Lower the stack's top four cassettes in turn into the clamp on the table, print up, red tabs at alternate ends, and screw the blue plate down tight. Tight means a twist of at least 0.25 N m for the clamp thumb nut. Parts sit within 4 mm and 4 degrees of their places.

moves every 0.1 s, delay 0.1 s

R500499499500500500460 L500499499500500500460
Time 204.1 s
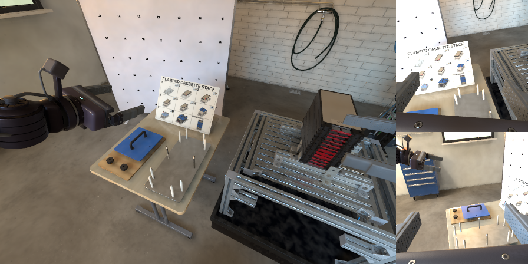C542 R564551304418512555556500583110e614595210 L451559351546529584582522447110e379590258

R498504502499501501460 L502502500498500499460
R494511507496503503460 L506506503496500498460
R490521514492505505500 L513511507493501497500
R486530522489507507460 L519516510489501496460
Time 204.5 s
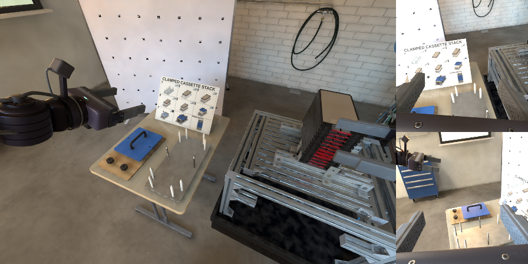C542 R562555307419512557558505581092e613596210 L453561352547532582582518446088e379588259

R482535529487508508460 L523520512486501495460
R480537533485508507471 L525521513485501495500
R479535535484507505500 L526522513484501495500
R477532537483506504500 L527522513484501494500e520499534
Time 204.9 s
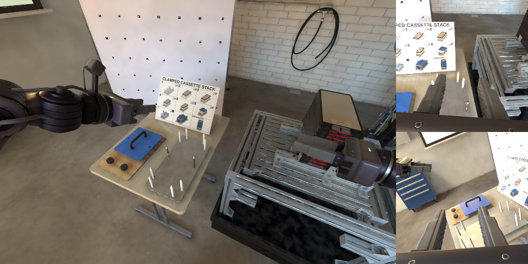C542 R554571321424516563564529571041e613597211 L464570358551545573582500443041e380582270

R479528535484505502500 L525520511486501495500e515494527
R483521530487504499500 L519516509488501496500e510492520
R485516526489504498500 L516513507489501496500e510494517
R486514525489504498500e503492541 L516512506490500496500e513498516
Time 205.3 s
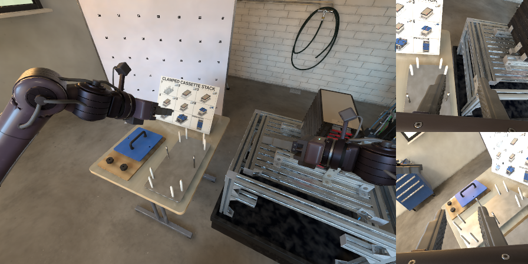C542 R545582336427529562568544559041e621587223 L474578363556556561581482444041e386580281

R487513525489503497500e491510547 L515512506491500497500e512497515
R486511526490502496500e483517551 L515512507491501497500e511496514
R485510527490502496500e480512553 L515512508491501496500e513498513
R482510532487503494500e476502560 L518514508490500496500e517499516
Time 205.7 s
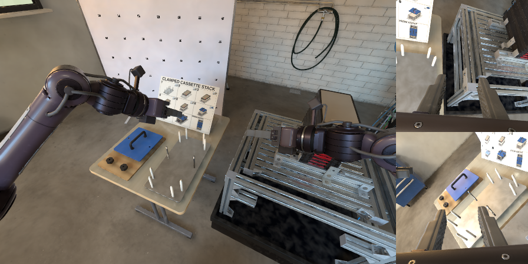C542 R539588348431542559572550548041e619588243 L481584366559562552579470447041e391578288

R480510537486503491500e470492567 L520515509488500496500e517495518
R480508536487502490500 L519515509488501496500e517494517
R482506531488502491500e472477552 L516513507490501496500e517499514
R488502520492502494500e483477533 L511508503494500497500
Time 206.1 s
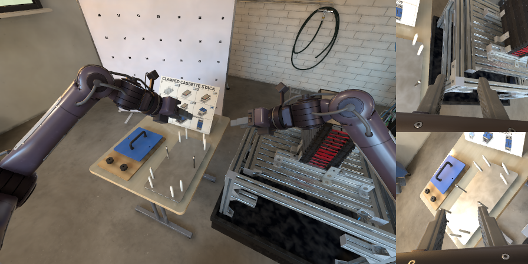C542 R531593364439561551579550535041e607586269 L490591370563566540576456453041e398577294

R495499509497501496500e491484517 L506503500497500499500
R499498502e496493507 L503500498
R500498499500501500500
hold
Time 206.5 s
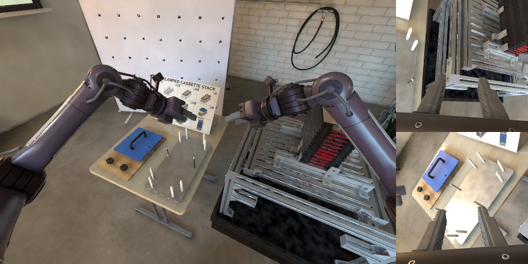C542 R529593368443567548582547531041e603579279 L492593371564567537576453455041e402577297

hold
hold
B503496497
B509489492
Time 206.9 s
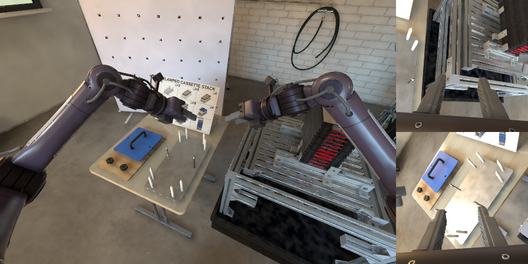C542 R529593368444567548583547531041e603579279 L492593372564567537575452455041e403577297

B516481485
B522474479
B527467474
L502499500500500500500 B532460469
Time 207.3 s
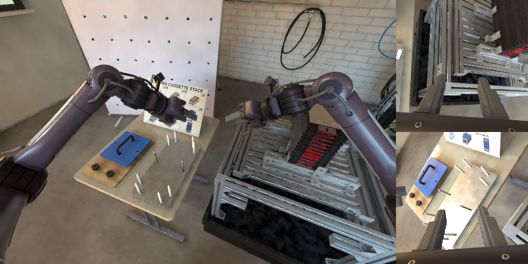C542 R530593369444567548583548530041e601579279 L493594372564567537575452455041e401577295

R501499498 B536455465
B538452463
B539449461
B540448460
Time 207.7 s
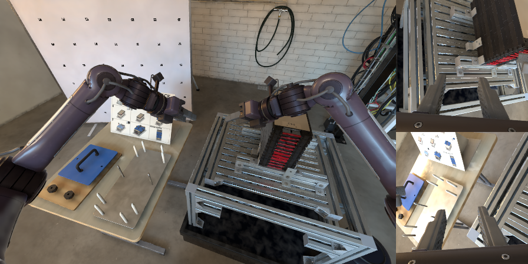C542 R529594368443567548582548530041e599579278 L492593372565567537575452455041e398577293

B541449460
B540450461
B537453463
B533458467
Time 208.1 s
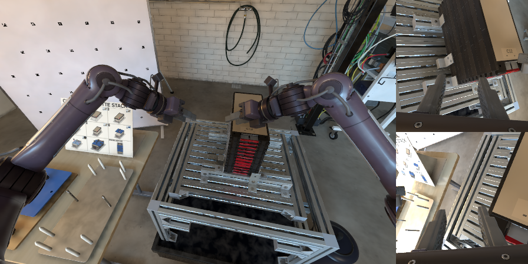C542 R529594368443567548582548531041e602579278 L492594371564567537576452455041e401577296

B530463471
B525469476
B519476481
B513484487
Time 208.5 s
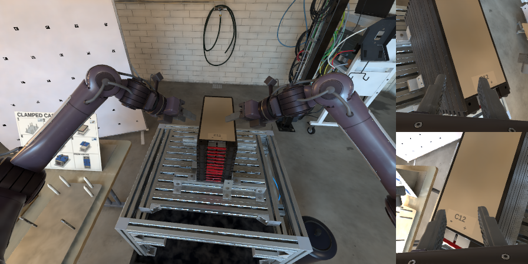C542 R528594368443567548582548531041e600579277 L492593371564567537576453455041e399577294

B507493494
hold
hold
hold
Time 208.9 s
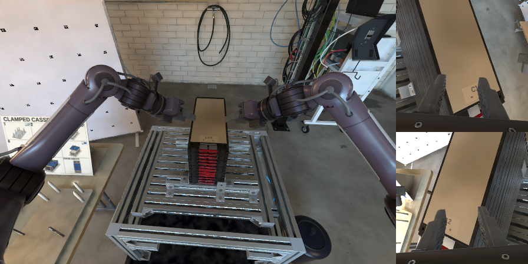C542 R528593368443567548582548531041e602579278 L491593371564567537575452455041e401577296

hold
hold
hold
hold
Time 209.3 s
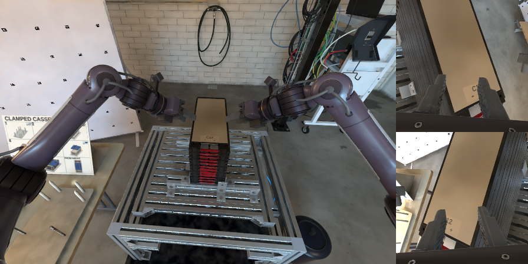C542 R529594368443567548582548530041e602579278 L492593372564567537575452455041e402577296

hold
L499499498
hold
R500502502499500498500 L501502502499500502500
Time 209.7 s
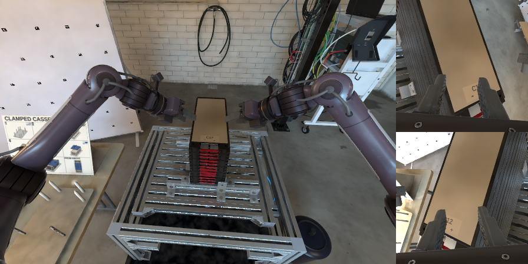C542 R529593368443567548582548531041e603579278 L492593372564567537575452455041e402577297

R499506507496499496500e493485513 L503506507497501505500
R497512514492498493500e487472522 L505512514494502508500e520477519
R498516521490498490500e477464529 L506517520491502511500e528466524
R498519523489498488500e467460532 L505519522490501514500e538460526
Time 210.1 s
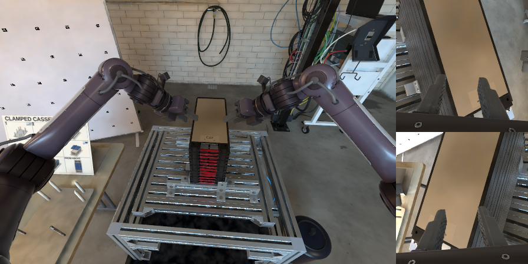C542 R528599375450577539586542528041e597569287 L494599378557577529580457457041e410568304

R498519522488498488500e457459531 L505519521491501514500e546460524
R499516517491499490500e457465525 L504516517493501512500e544465518
R499513510495499493500e467478516 L502514511496501508500e536476511
R499512504497500496500e477488509 L502512504498500504500e523490505
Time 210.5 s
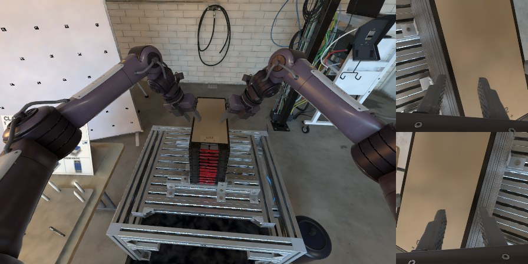C542 R527606382460588527591534525041e584556295 L496606385544588519585466460041e424556310

R498512500e488495505 L503511500e512498503
R496509498 L504509498500500501500e510500503
R492505498 L507505497e509498503
R490503498 L510502496e510498502
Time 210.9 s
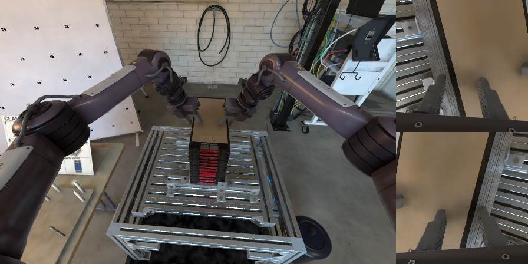C542 R526611384462589525592532524041e580554297 L498611386541589518586468460041e429553311

R485502498500499500500e488495504 L513502496e512497503
R481501498 L517501495
R477501498 L521501494
R476501498500497503507 L523501494499503497506
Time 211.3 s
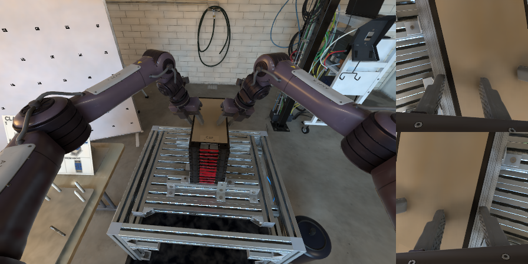C542 R525611385467591526594528521045e578551299 L498611387537591520589472463045e431551312

R475501497 L524501494
hold
R475501497
R475501497501494506500
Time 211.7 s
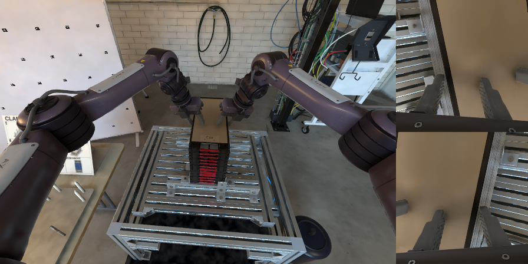C542 R525611385468591526594527519046e577551299 L499611387536591520589473465046e432551313

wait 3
R475498497 L523498493
R475496497 L523496493
R475491497 L524491493
R475485495 L524485491501506493500e506494500
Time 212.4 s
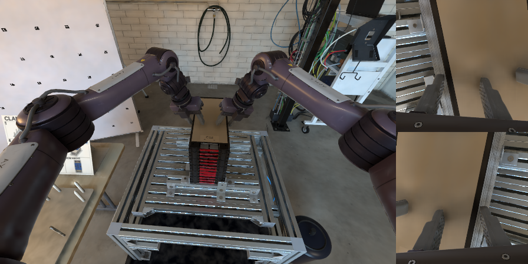C542 R525610384469592525594527519046e577550298 L499610386535592519590473465045e433550312

R474478490e500491500 L523478486502506493500e499491499
R473473483504494506500e507487497 L522473479e493489498
R473472473e516488493 L522473469503507493500e485491496
R473476464e521493491 L522476461503507493500e479492494
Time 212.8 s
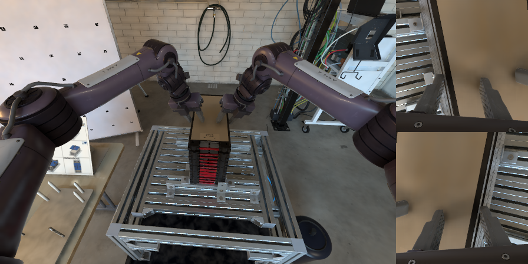C542 R524603378469591526595527518047e583545295 L498603380535591520590473465046e425545309

R473482457503493507500e524496488 L522482453e476495493
R473486453e524497487 L522486449e476500492
R473488453e520500488 L521488449
R473488459e514504491 L521488455e485502494
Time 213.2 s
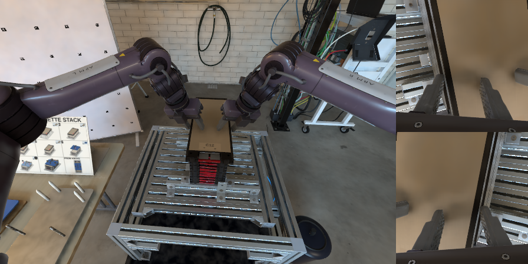C542 R523600360469591527595526518047e596542288 L497600362535591521590474465046e412543305

R473490472 L522490468e492498496
R474492484 L523492481e499498499
R475493493 L524493489e502501501
hold
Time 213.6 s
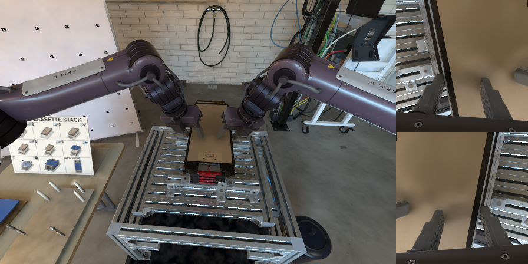C542 R523599353469591527595526518048e599543286 L496599355535592520590474465046e409541304

hold
hold
hold
hold
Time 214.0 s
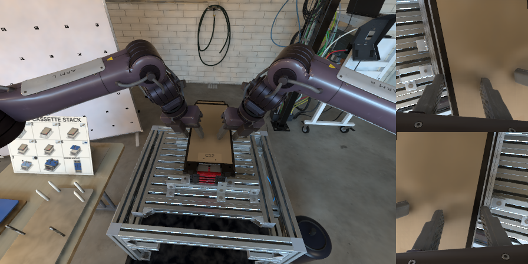C542 R523599352470591526595526518048e599543286 L496599355535592520590474465047e409541303

hold
hold
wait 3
B500501500
B499505500
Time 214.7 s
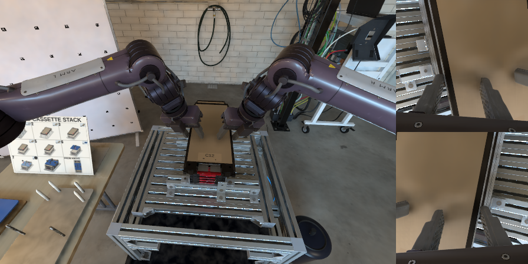C542 R523599352470591526595526518048e599543286 L496599355535592520590474465047e409541303

B497511500
B495518501
B493525501
B491532501
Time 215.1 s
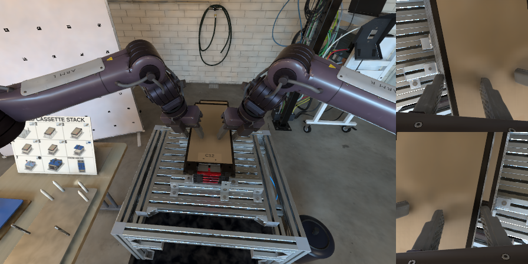C542 R522599352469591526595527518048e599543286 L496599355534592520590474465047e409541303

B490538501
B489543502
B488547502
B486552502
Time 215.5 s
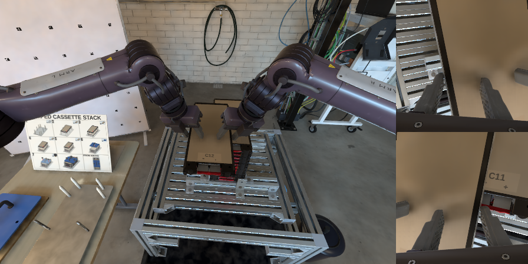C542 R522599352469591527595526518048e601542286 L496599355534592520590474465047e411541304

B485556502
B484559502
B484562502
B483565502
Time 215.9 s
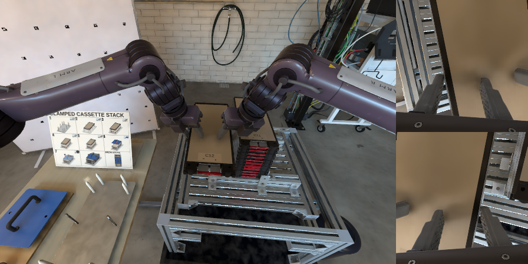C542 R522599352469591526595526518048e602543286 L496599355534592520590474465047e412541304

B482566503
B482566503
B482567502
B482566502
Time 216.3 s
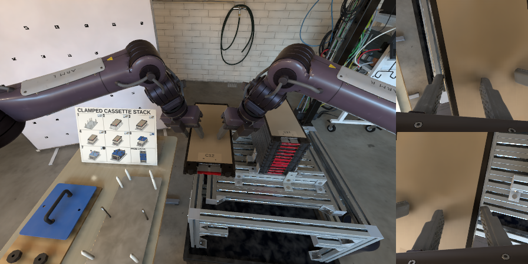C542 R523599352470591526595526518048e603543286 L496599355535592520590474465047e413541304

L524492494 B483565502
B484563503
B484561502
B485557502
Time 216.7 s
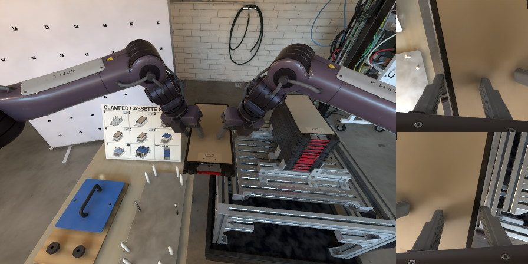C542 R523599353470591527595526518048e603543286 L496599355535592520590474465047e413541304

R477492497 B486553502
B487549502
B488544501
B489539501
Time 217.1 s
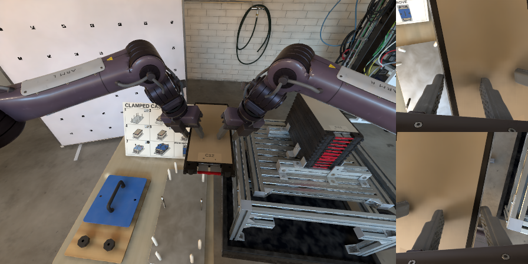C542 R523599353470592527595526518048e600543286 L497599355535592520590473465047e410541303

B491533501
B493527501
B495520501
B496514501
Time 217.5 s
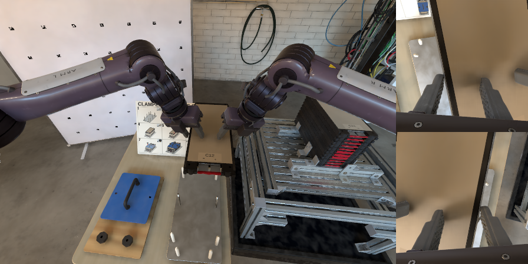C542 R523599353470592527595526518048e601543286 L497599355535591520590473465047e411541304

B498507500
hold
hold
hold
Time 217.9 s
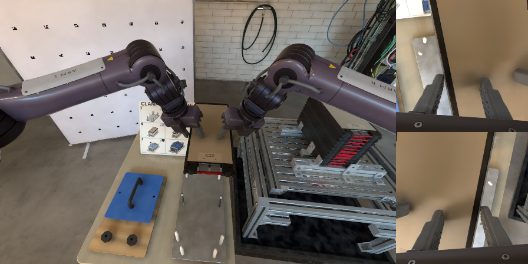C542 R523599353470591527595526518048e600543286 L497599355535592520590474465047e409541303

hold
hold
hold
hold
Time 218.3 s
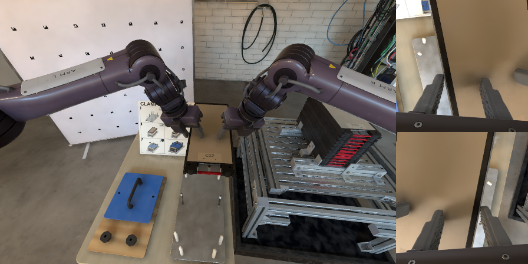C542 R523599352469591527595526518048e599543286 L496599355535592520590474465047e409541303

hold
hold
hold
hold
hold
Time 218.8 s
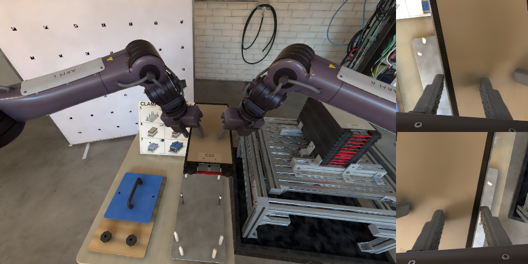C542 R523599353469591527595526518048e599543286 L496599355535592520590474465047e409541303

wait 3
R474498493 L522499490
R473506488 L521506484
R471516481502493507500 L519516478
R469524477502493507490 L517524473
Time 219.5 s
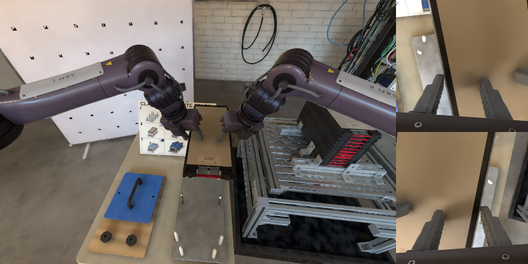C542 R522603350470591527595526518048e601546285 L496603352535592521590474465047e406544302

R468532472 L516532468
R467535470 L515535466500507492500
R467536469501493508500 L515536465
R467537469 L516536466
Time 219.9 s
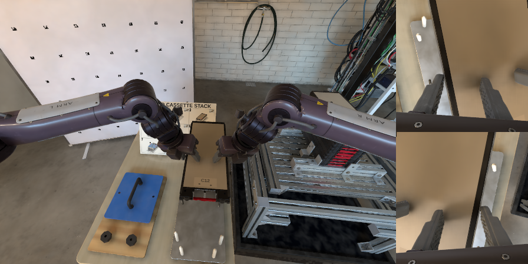C542 R519618340470592526595526518047e603552284 L493618343535592520590474465047e401551300

R468536471502493507496 L517536468501506492500
R468535473 L517534470e493521493
R469532479 L519531476e496519495
R472528485 L521527483e501518498
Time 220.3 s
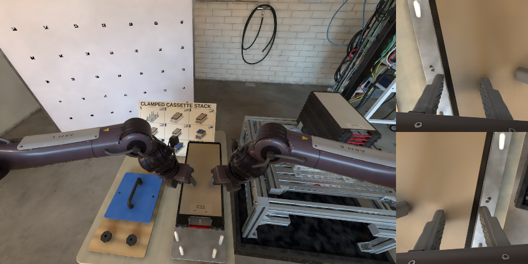C542 R515640328470592525595525519048e603564283 L489640330534592519590474465047e395561296

R474520492 L522520489
R475512496 L523512493
R476504497 L524503494501506492500
R476497497502494508500 L524497495
